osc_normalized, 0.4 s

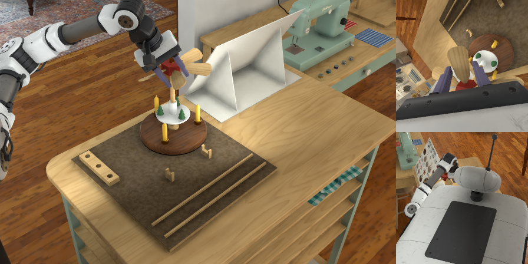R 697 263 262, 50 2 -87, -86 -12 -50, 46. Base. Camera 594 -786 947, 12 76 -64, 99 -14 2

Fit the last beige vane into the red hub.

[-0.076, 0.005, 0.129, 0.000, 0.000, 0.000, 0.17, 0.000, 0.000, 0.000]
